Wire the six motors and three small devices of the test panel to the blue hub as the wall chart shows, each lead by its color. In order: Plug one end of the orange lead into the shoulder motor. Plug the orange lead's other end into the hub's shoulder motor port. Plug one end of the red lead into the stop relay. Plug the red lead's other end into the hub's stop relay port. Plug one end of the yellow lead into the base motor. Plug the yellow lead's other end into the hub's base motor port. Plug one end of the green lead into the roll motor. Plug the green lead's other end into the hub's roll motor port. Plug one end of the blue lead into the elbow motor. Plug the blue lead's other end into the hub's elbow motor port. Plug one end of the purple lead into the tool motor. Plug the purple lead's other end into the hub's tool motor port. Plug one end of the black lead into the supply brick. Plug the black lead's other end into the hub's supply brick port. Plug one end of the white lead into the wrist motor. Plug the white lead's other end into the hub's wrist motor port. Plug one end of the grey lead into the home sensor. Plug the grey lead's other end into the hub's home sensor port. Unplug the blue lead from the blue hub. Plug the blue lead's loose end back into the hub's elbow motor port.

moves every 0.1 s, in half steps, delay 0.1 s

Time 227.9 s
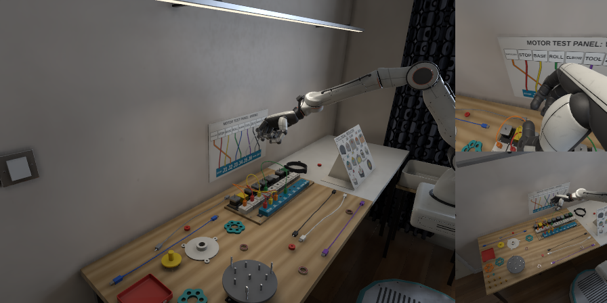C520 R544596558458577451424500565013t524542654i525591656m509562606r486557594l470555585e682515519

B500516500
R500498497 B500522500
B500529500
B501534500
B501540500
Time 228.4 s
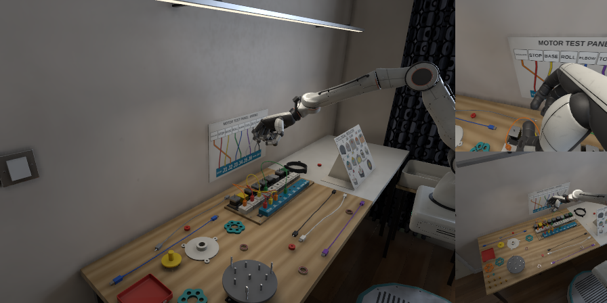C520 R538595551458576451424500565013t524542654i525591656m509562606r486557594l470555585e676515512

B501546500
B500550500
B500555500
B500559500
B501564500
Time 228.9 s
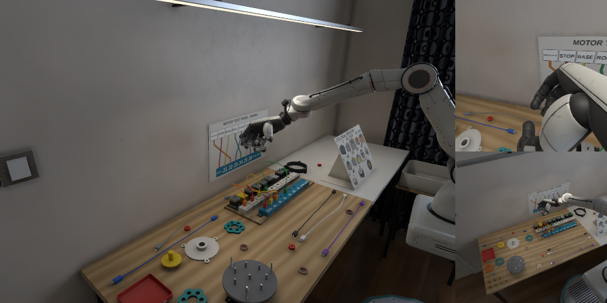C520 R521595528458576451424500565013t524542654i525591656m509562606r486557594l470555585e660515492

B501566500
B501569500
B501571500
B501571500
B500573500
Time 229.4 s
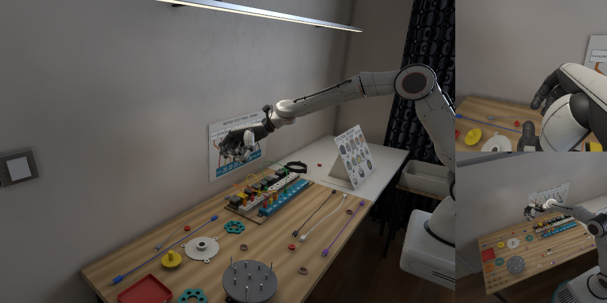C520 R498595499458577451424500565013t524542654i525591656m509562606r486557594l470555585e638515463

B500574500
B501573500
B501572500
B501572500
B501568501
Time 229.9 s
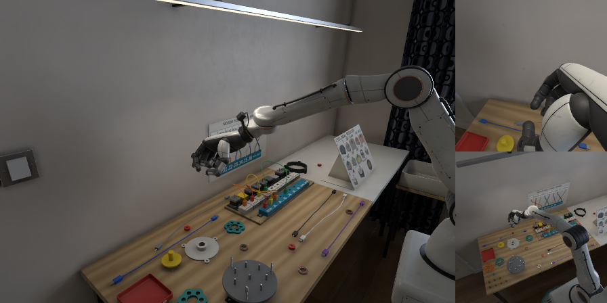C520 R474596468458577451424500565013t524542654i525591656m509562606r486557594l470555585e614515432

B501566501
B501563500
B500559500
B500554500
B500551500
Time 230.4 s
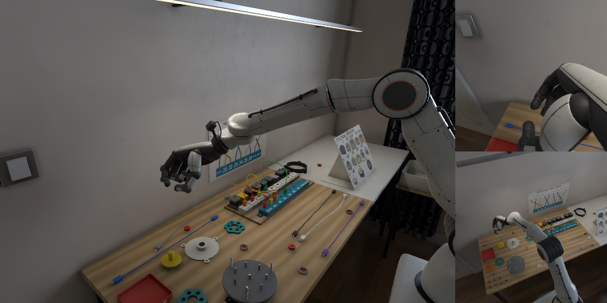C520 R452596440458577451424500565013t524542654i525591656m509562606r486557594l470555585e592515404

B501546500
B501540500
B500534500
B500529500
B500523500
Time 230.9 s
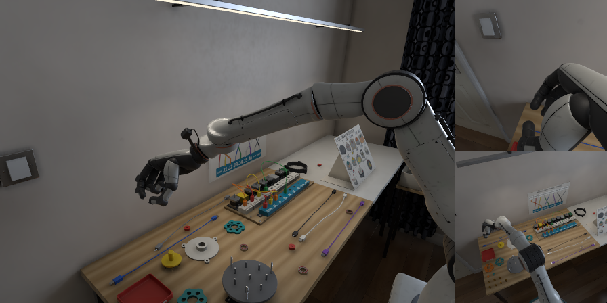C520 R439596423458577451424500565013t524542654i525591656m509562606r486557594l470555585e578515386

B500516500
B500509500
hold
hold
hold
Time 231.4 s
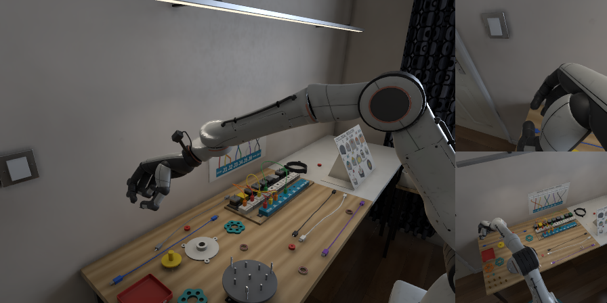C520 R435595418458577451424500565013t524542654i525591656m509562606r486557594l470555585e573515379

hold
R497516506
R490540513499500499500
R482566521497500497500
R477580526
